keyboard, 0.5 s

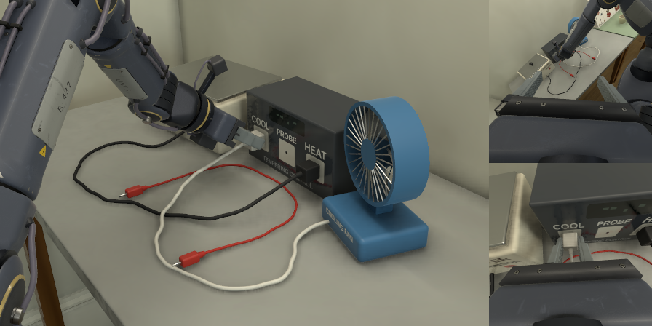R -7 462 988, 66 59 46, 57 0 -82, 27. L -499 137 852, 89 46 -1, -18 34 -92, 110. Camera 1347, -2 46 89, 100 4 0

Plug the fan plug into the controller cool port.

R> a1 r1 s1 z18 L> a1 s1
